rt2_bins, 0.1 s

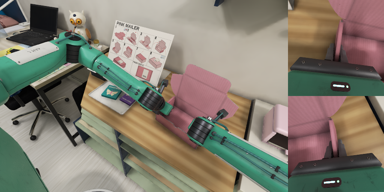R 640 -167 22, 63 -4 -78, -7 -100 -1, 14. L 648 42 22, 64 -5 -77, -6 -100 1, 14. Base. Camera 201 -178 575, 55 46 -70, 65 -76 1

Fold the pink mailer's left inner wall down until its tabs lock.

0 128 128 128 128 128 128 222 128 128 128 128 128 128 199 128 128 128
